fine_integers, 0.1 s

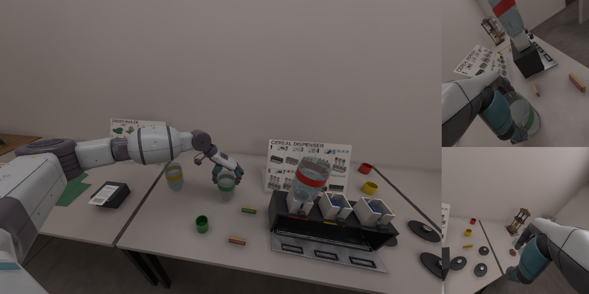R 523 -545 485, 21 -14 -97, 80 -55 25, 30, tips 22 23 153, 22 93 155, 9 54 93. L 675 208 144, 1 0 -100, -39 92 0, 82, tips 22 -6 154, 30 -107 155, 6 -109 155. Base. Camera 196 35 685, 76 33 -56, 39 -92 0
52276,-54540,48450,25790,13522,1784,3015,2162,2299,15308,2189,9291,15469,884,5416,9288,67457,20810,14433,-6316,30729,-62,8152,2176,-594,15359,3001,-10694,15472,564,-10880,15456,0,0,0

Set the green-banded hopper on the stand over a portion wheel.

52278,-54537,48445,25790,13522,1783,3038,2171,2387,15312,2196,9236,15467,884,5465,9254,67457,20809,15533,-6317,30730,-71,6652,2265,-2581,15345,2979,-9444,15458,569,-10042,15415,6,11,0
